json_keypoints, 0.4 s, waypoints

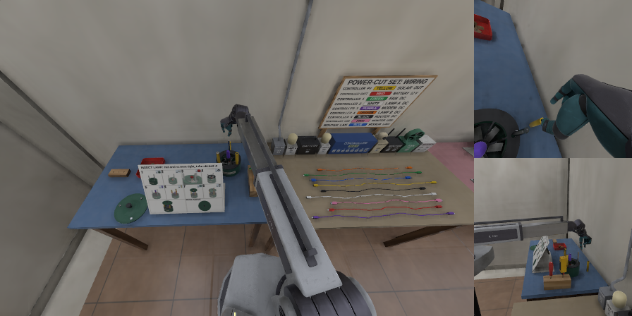R 752 467 223, -2 0 -100, 55 84 -1, 16, tips 15 23 122, 16 72 123, 6 36 87, -8 31 78, -18 32 70. Base. Camera 29 192 893, 62 17 -77, 27 -96 0
{"arm": {"points": [754.5, 467.3, 342.8, 742.4, 452.2, 223.0, 761.8, 482.0, 222.6], "thumb": [15.1, 23.5, 122.1], "index": [15.5, 72.0, 122.8], "middle": [6.1, 36.1, 86.6], "ring": [-8.4, 31.5, 78.0], "little": [-18.4, 32.4, 70.3]}, "base": [0.0, 0.0, 0.000]}

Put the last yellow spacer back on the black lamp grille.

{"arm": {"points": [800.3, 465.8, 277.6, 789.7, 451.3, 157.6, 810.5, 480.4, 157.6], "thumb": [15.1, 23.3, 122.1], "index": [15.4, 72.6, 122.7], "middle": [6.5, 36.0, 86.9], "ring": [-8.7, 31.3, 76.7], "little": [-18.0, 32.5, 70.5]}, "base": [0.0, -0.1, 0.000]}
